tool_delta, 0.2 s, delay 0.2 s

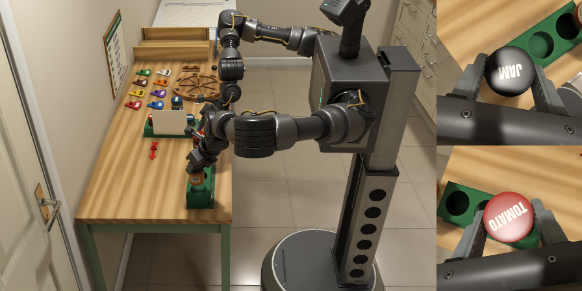R -80 968 1381, -55 78 -30, -47 0 88, 53. L -87 966 1209, -35 86 38, 73 0 68, 53. Base. Camera 1141, -1 59 81, 100 1 0

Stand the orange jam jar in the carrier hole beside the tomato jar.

R476504530500500500490 L500500499500500500490 B500500500
